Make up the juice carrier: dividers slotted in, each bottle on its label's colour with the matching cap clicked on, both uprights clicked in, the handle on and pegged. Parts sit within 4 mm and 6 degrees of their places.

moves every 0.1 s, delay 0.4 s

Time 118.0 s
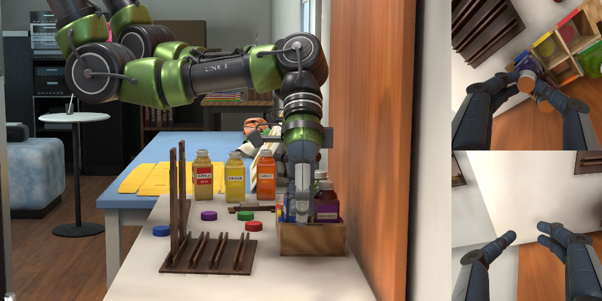C509 R527569523501600507510493599032t500475645i512524647m488524646e445516559 L535572606494600493571509570019t500519644i512482647m488483647e455507647

L499501502t500481493m500521490
hold
hold
L498501501t500490497i500510497m500511496
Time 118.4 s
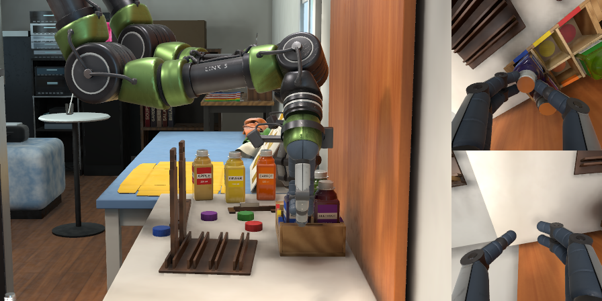C509 R527569523501600507510493599032t500475645i512524647m488524646e445516559 L535573606494600493571509569019t500519644i512482647m488483647e455507647

L498498500t500499500i500500501m500500501
L498489500t500501500i500498500m500498500
L499479502501499500500t500503500i500498500m500497500
L498468509505495500500t500504500i500497499m500497499
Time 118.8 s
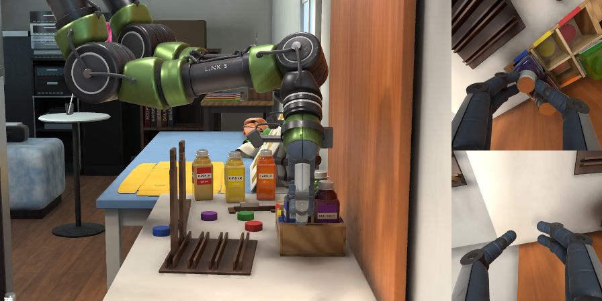C509 R527569523501600507510493599032t500475645i512524647m488524646e445516559 L535573606494600493571509569019t500519644i512482647m488483647e455507647

L495463520509490499500t500504500i500496499m500494499
L491463540510483498500
L486466560508478496500m500497500
L483473577504475495500
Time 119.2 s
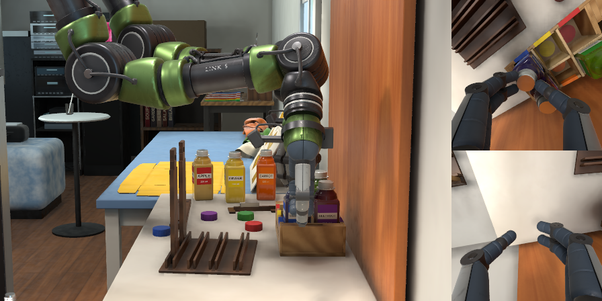C509 R528569523501600507510493599032t500475645i512524647m488524646e445516559 L535570606494600493571509570025t500521645i512479647m488480647e455507647

L480481586500475495500
L479490590497476496500t500501501
L478496592496478497500
L476501591495478498500
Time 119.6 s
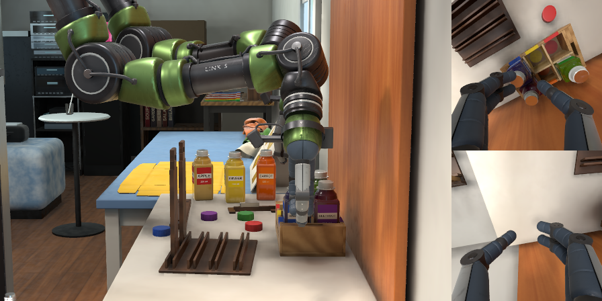C509 R527569523501600507510493599032t500475645i512524647m488524646e445516559 L533559618497600502558500581032t500525645i512475647m488475646e451511652

L475504590495479499500
L474506590496478500500
L474508589496478500500
L473509589497477501500
